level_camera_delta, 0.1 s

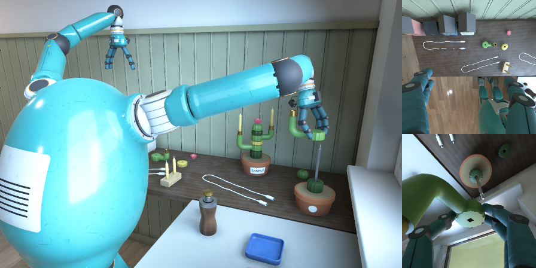R 382 284 915, 20 93 -30, 84 0 55, 44, tips 0 -30 145, 12 31 147, -12 31 147. L -387 93 1397, 0 100 0, 90 0 -44, 126, tips 0 75 145, 12 -74 147, -12 -74 147. Base. Camera 1319, 0 30 95, 100 1 0

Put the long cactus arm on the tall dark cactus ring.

R515510511502499500485t500528489i500477493m500476493 L500500500 B500500500
